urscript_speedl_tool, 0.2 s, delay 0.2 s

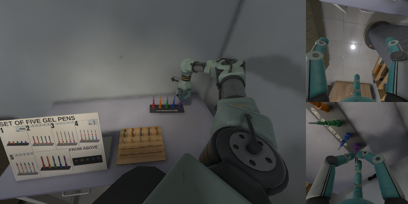R 208 556 664, 0 100 0, 92 0 39, 12, tips 0 -15 146, 13 -1 145, -9 10 146. L -427 299 -36, -1 100 0, 71 1 70, 142, tips 0 82 147, 71 -41 147, -71 -41 147. Base. Head -45 42. Camera 668, 0 67 74, 100 0 0

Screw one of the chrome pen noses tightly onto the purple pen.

speedl(in_tool([-0.002, 0.000, -0.001, 0.01, 0.00, -1.42]), a=5) # right
rq_move(217) # right
set_thumb([0.000, 0.007, 0.001]) # right
set_index([-0.010, 0.006, 0.000]) # right
set_middle([0.005, -0.003, -0.002]) # right
speedl(in_tool([-0.002, -0.001, 0.000, 0.00, 0.00, 0.00]), a=5) # left
rq_move(0) # left
set_thumb([0.000, 0.000, 0.000]) # left
set_index([0.000, 0.000, 0.000]) # left
set_middle([0.000, 0.000, 0.000]) # left
set_base([0.000, 0.000, 0.00])
set_head([0.00, 0.00])
